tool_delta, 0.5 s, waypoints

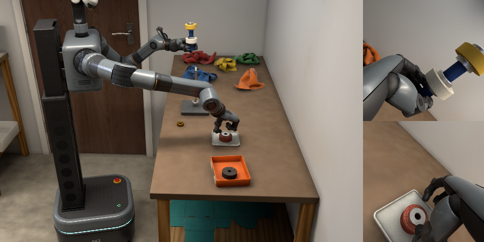R 197 886 1510, -4 99 12, 94 -1 35, 29, tips 17 15 109, 27 77 110, 6 44 68, -13 41 61. L 47 645 1954, 48 0 -88, -88 0 -48, 17, tips 17 -31 123, 25 -64 124, 6 -65 124, -14 -43 56. Camera 934, 0 48 88, 100 0 0

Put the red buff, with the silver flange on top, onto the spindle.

R503500486499535499502t500498501i500503501m500500506r500499505 L500500500498500500485t505477491i499516494m500507498r500501500
